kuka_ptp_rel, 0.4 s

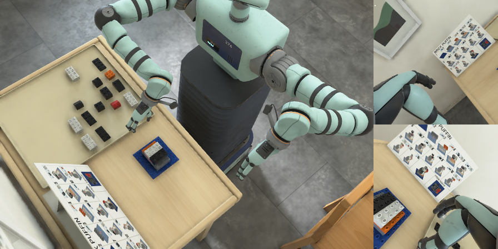R joints 93 38 -84 112 85 -103 134, 467 -15 990, 0 0 -100, 100 -6 0, 55, tips 13 6 105, 18 74 106, 4 75 105. L joints 11 107 30 109 132 -100 60, 399 395 1253, 0 0 -100, -100 0 0, 81, tips 13 10 103, 18 -89 104, 3 -90 105. Torso joints 274. Base. Camera 876 514 2324, -36 -28 -89, -72 69 7

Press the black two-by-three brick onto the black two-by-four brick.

R: PTP_REL {A1 -7.45, A2 15.57, A3 -0.46, A4 11.21, A5 -8.50, A6 5.60, A7 -4.88}
R: GRIP(51.8)
R: SET_thumb({thumb_x 0.1, thumb_y 1.8, thumb_z 0.1})
R: SET_index({index_x 0.0, index_y -0.3, index_z -0.4})
R: SET_middle({middle_x 0.0, middle_y -0.7, middle_z 0.0})
L: PTP_REL {A1 -0.02, A2 -0.07, A3 -0.04, A4 -0.09, A5 -0.04, A6 0.01, A7 -0.12}
